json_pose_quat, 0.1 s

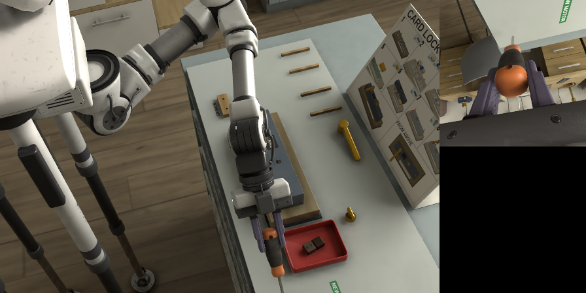R 516 -367 1018, 0 -64 -77, 100 0 0, 31. Base. Camera 374 -911 2013, 8 64 -77, 97 -24 -10
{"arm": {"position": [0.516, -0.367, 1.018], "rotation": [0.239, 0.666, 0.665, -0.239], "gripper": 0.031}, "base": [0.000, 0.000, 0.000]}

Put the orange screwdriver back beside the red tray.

{"arm": {"position": [0.515, -0.361, 0.997], "rotation": [0.227, 0.670, 0.669, -0.228], "gripper": 0.023}}
